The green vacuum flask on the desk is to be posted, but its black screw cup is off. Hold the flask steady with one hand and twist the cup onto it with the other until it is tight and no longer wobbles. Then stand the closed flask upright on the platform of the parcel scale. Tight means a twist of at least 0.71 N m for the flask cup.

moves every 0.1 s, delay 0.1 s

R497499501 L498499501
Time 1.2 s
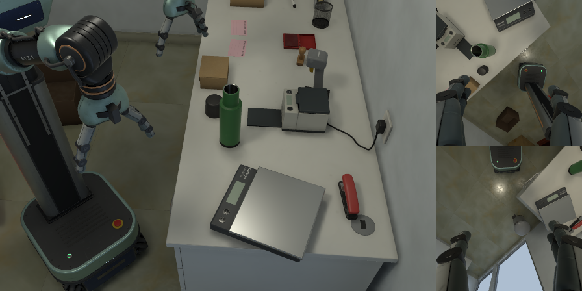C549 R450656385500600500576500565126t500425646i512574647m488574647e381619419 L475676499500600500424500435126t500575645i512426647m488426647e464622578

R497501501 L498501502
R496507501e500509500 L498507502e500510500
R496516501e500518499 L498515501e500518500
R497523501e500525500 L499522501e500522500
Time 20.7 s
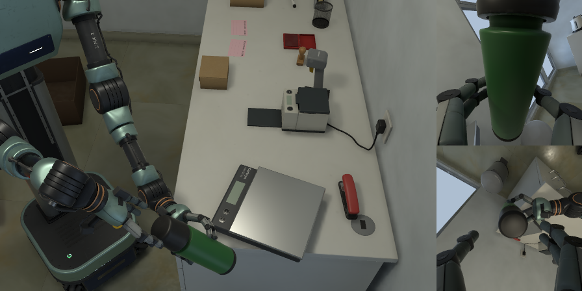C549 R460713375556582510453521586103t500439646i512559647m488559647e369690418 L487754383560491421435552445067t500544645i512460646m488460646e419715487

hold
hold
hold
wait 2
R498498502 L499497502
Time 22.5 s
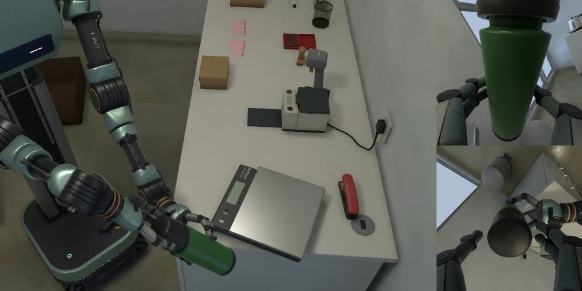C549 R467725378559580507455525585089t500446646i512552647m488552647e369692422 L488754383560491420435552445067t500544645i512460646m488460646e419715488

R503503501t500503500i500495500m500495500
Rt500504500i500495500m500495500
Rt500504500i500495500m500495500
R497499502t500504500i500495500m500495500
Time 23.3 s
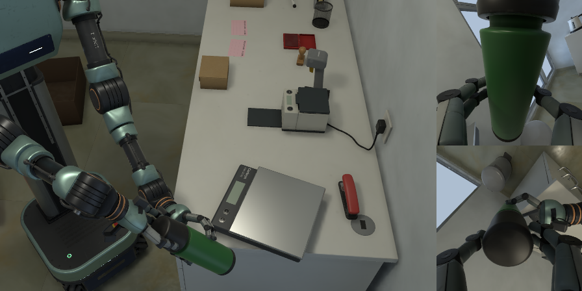C549 R468727379559580507455526586069t500454646i512540647m488540647e370692422 L488754383560491420435552445067t500544645i512460646m488460646e419715488

R499498501505507500500t500499500i500495500m500500499
R499498501510514501500t500501500i500499500m500499500
R499499501516522502500t500512499i500493499m500492499
R499498501521529502500t500523497i500486498m500484498
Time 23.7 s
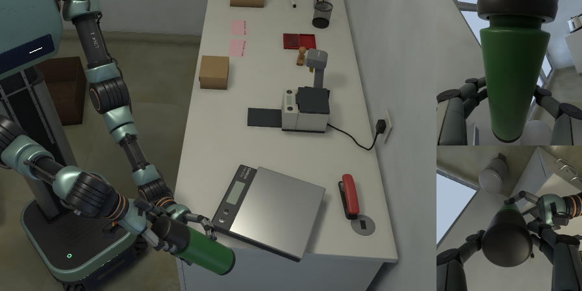C549 R469727379559580507473512595067t500454646i512538647m488540646e370691422 L488754383560491420435552445067t500544645i512460646m488460646e419715488

R498499501526536503500t500529494i500480496m500478496
R498499501530541503500t500527495
R498498501532543503500t500528494i500478495m500475495
R498499501532543503500
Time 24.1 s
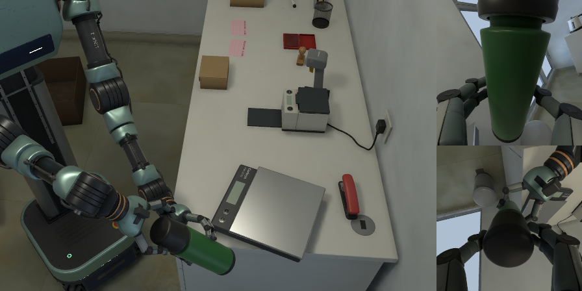C549 R469728379560580507522476594064t500457645i512537647m488540646e370692422 L488754383560491420435552445067t500544645i512460646m488460646e419715488

R499499501532543504500
R499498501532543504500
R498498500532543504500
R498499501532544503500
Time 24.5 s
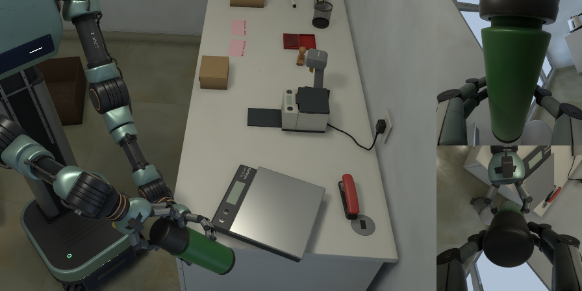C549 R469728379559580507574442534064t500457645i512537646m488540646e370691422 L487754383560491420435553445067t500545645i512461646m488460646e419715488

R498499501532544503500
R498499501532543503500
R498499500532543503500
R498499500532544503500
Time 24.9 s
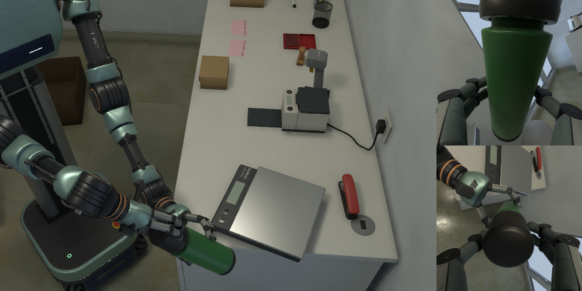C549 R469728379559580507577446466064t500457645i512537646m488540646e370691422 L487754383560491420435553445067t500545645i512461646m488460646e419715488

R498499500533544504500
R498499500533544504500
R498499500532544503500
R498499501531543503500
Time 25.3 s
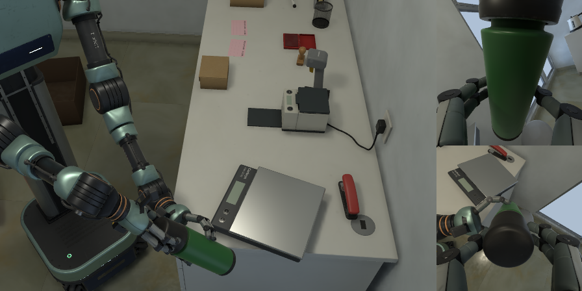C549 R469728379559580507528488405064t500457645i512537646m488540646e370691421 L487754383560491420435553445067t500545645i512461646m488461646e419715488

R498499501531543504500
R498499501532544504500
R498499501532543503500
R498499501532544503500
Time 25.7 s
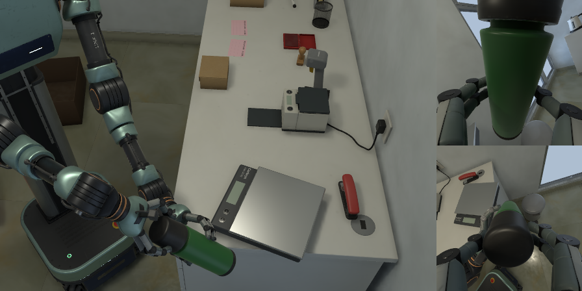C549 R469728379560580507466533412064t500457645i512537646m488540646e370691422 L488754383560491420435553445067t500545645i512461646m488461647e419715488

R498499501532544504500
R498499501532543504500
R498498501532543504500
R499498501531542504500
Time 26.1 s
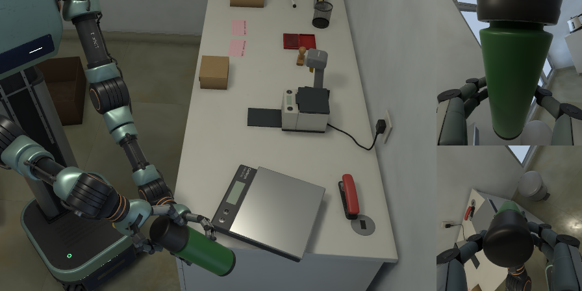C549 R469728378560580507427558463064t500457645i512537646m488540646e370691422 L487754383560491420435552445067t500545645i512461646m488461647e419715488

R499498502527537503500
R499498502522530503500
R498498502516522502500
R498498502511515502500
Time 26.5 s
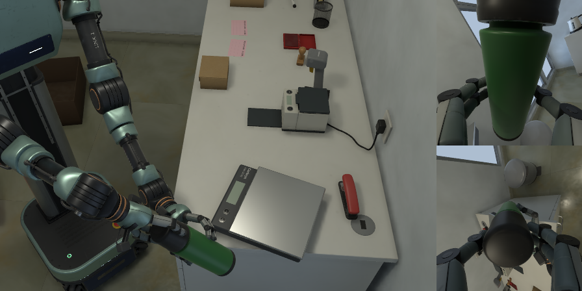C549 R469728378560580507421557525064t500457645i512537646m488540646e370691422 L488754383560491420435552445067t500545645i512461646m488461646e419715488

R498499502506507501500
R499498501
hold
hold
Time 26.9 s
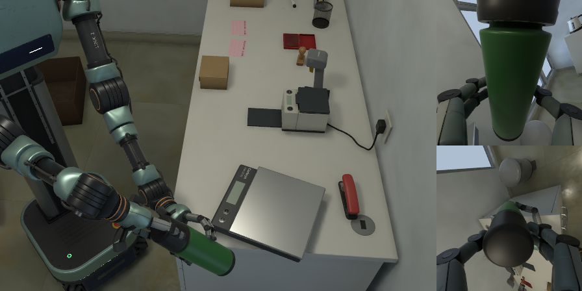C549 R469728378560580507424554536064t500457645i512537646m488540646e370691421 L488754383560491420434552445067t500545645i512461646m488461646e419715488

Rt500521497i500483497m500481497
Rt500507500i500494500m500494500
Rt500499500i500501500m500501500
R498498502500501500500t500498500i500502500m500502500
Rt500497500i500503500m500503500
R499498501500500500500t500496500i500504500m500504500
Rt500491500i500513500m500510500
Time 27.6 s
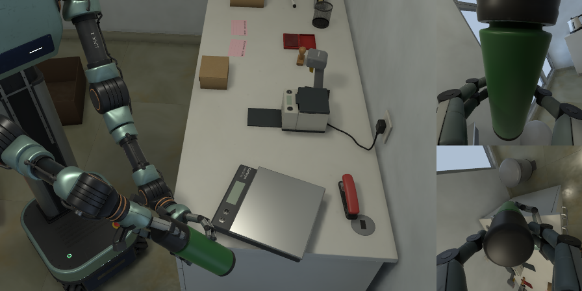C549 R469728379560580507424554537070t500455645i512540647m488543647e370691422 L488754383560491420434552445067t500545645i512461646m488461646e419715488

R498499501t500494500i500514499m500508500
Ri500510499m500505500
Ri500502500
hold
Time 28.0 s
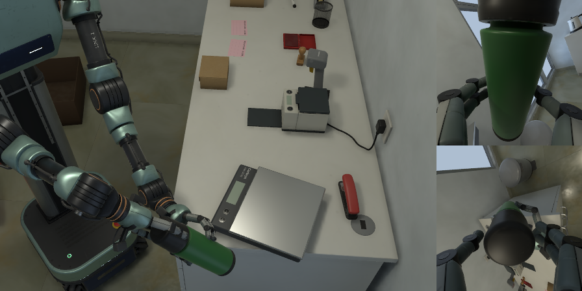C549 R469728379560580507424553537087t500448645i512553646m488551647e370691422 L487754383560491420435552445067t500545645i512461646m488461646e419715488

Ri500498500
R498499501499499500500
R498498501495493499500i500499500
R498498501490486499500
R498499501485480498500
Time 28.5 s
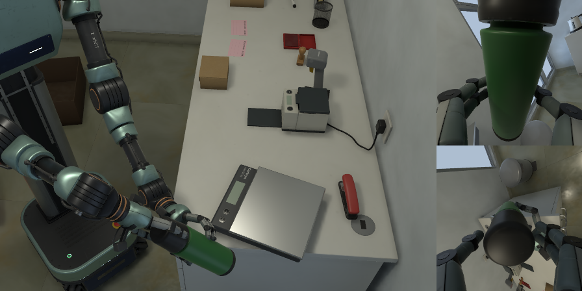C549 R469728379560580507423555532086t500448645i512551646m488551647e370691422 L488754383560491420435552445067t500545645i512461646m488461646e419715488

R499499501481475498500
R499498501478471497500
R499498501477469497500
R498499501479472497500
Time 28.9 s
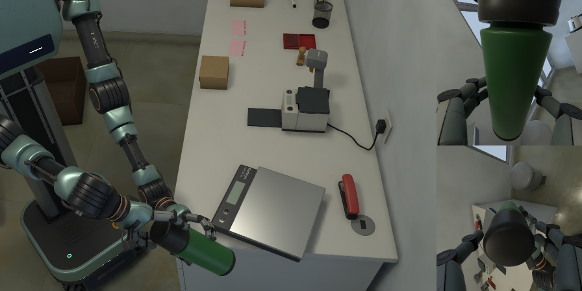C549 R469728379560580507422560480086t500448645i512551647m488551647e370691421 L488754383560491420435552445067t500545645i512461646m488461646e419715488

R498498501481475498500
R498498501485480498500
R498498502489485499500
R498499501494492499500
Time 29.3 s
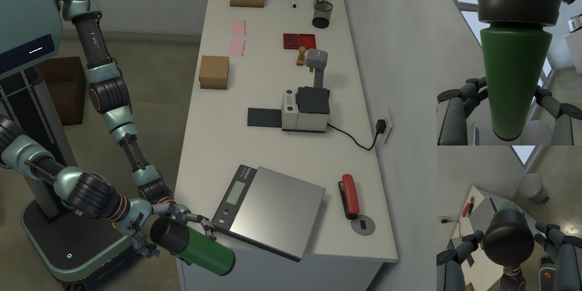C549 R469728379559580507436552444086t500448645i512551647m488551647e370691422 L488754383560491420435552445067t500545645i512461646m488461646e419715488

hold
hold
R498498501500500500500
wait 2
R499499502t500504500i500496500m500496500
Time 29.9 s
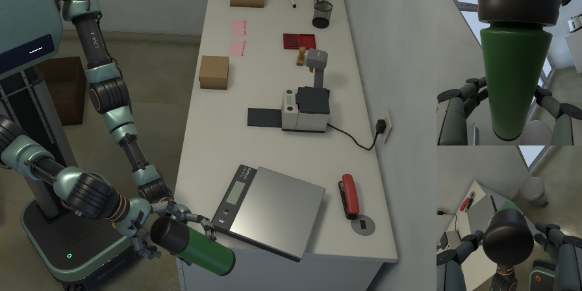C549 R469728378559580507441550437086t500448645i512551647m488551647e370691422 L488754383560491420435552445067t500545645i512461646m488461646e419715488

Rt500505500i500495500m500495500
Ri500495500
Rt500503500i500495500m500495500
R499499501500500501500i500495500m500495500
Rt500502500i500495500m500495500
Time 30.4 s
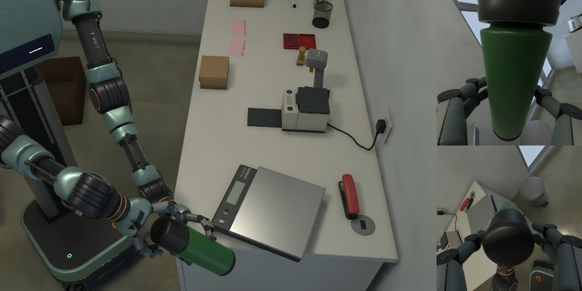C549 R469728379559580507441550437076t500453645i512545647m488545647e370691422 L488754383560491420435552445067t500545645i512461646m488461646e419715488

Rt500503500i500495500m500495500
Rt500503500i500495500m500495500
Rt500504500i500495500m500495500
Rt500499500i500495500m500500499
Rt500506500i500497500m500496500
Rt500517499i500489499m500489499
Rt500527495i500482497m500481497
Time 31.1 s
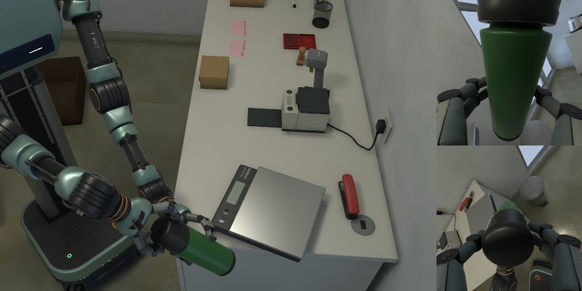C549 R469728379559581507440549437066t500456646i512539647m488540647e370690421 L488754383560491420435552445067t500545645i512461646m488461646e419715488

Rt500528494i500479496m500479496
R498498501503505500500t500529494i500478496m500477496
R498498501507510500500t500528494i500477495
R498498501510514501500
R498498501513517501500
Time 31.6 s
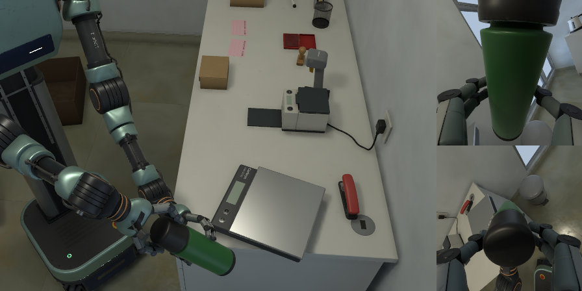C549 R469728379559580507434553446064t500458645i512539647m488540647e370691421 L487754383560491420435552445067t500545645i512461646m488461646e419715488

R499498502514518501500
R498499501514519502500
R498498501514519502500
R498498501513518501500
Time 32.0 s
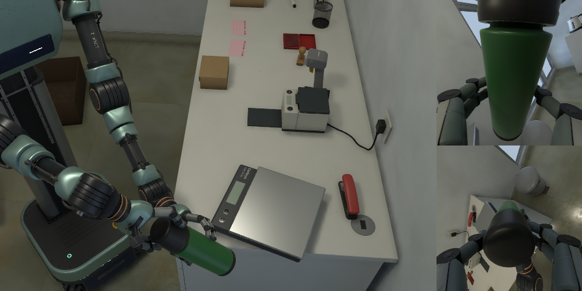C549 R469728379559581507422559477064t500458645i512539646m488540647e370690421 L487754383559491420435553446067t500545645i512461647m488461647e419715488

R498498501510514501500
R498498501506509501500
hold
L499497503498498500500
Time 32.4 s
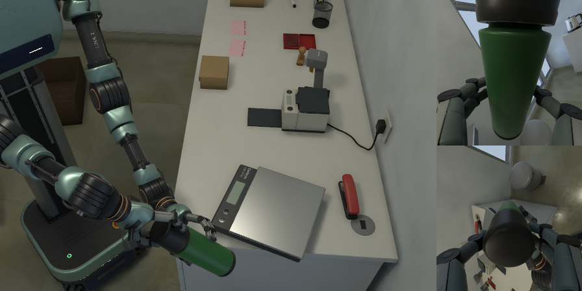C549 R470729379559581507419559496064t500458645i512538646m488540647e370690421 L487754383558492419434553447067t500544645i512460647m488460647e419716488

hold
hold
R498497501503505500500
R498497501505506500500
R498497501504505500500
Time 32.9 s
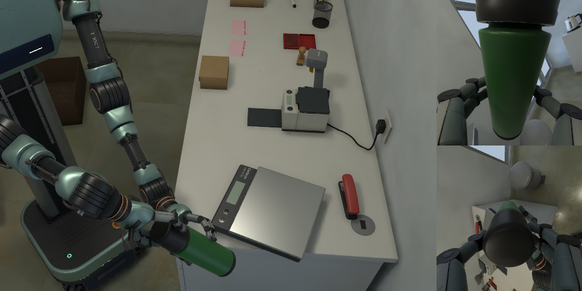C549 R470729379559580507419559498064t500458645i512538646m488540647e370690421 L488754383558492419434553447067t500544644i512460647m488460647e419716488

L498496502
hold
hold
Rt500514498i500489498m500488498 L499497503499499500500
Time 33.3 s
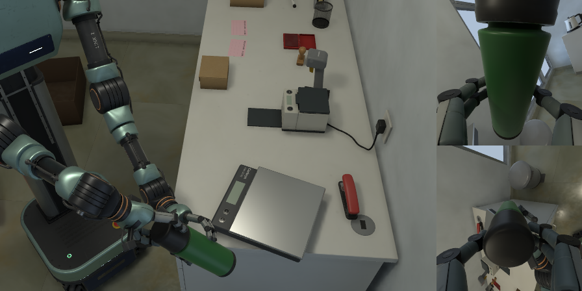C549 R470728379559580507419559500064t500458645i512538646m488540647e370690421 L488754383558492419434553447067t500544644i512460647m488460647e419716488

Rt500499500i500500501m500499500 L500497503
Rt500499500i500502500m500502500 L500497504499499500500
R496496501t500498500i500503500m500503500
R491490500t500497500i500504500m500503500
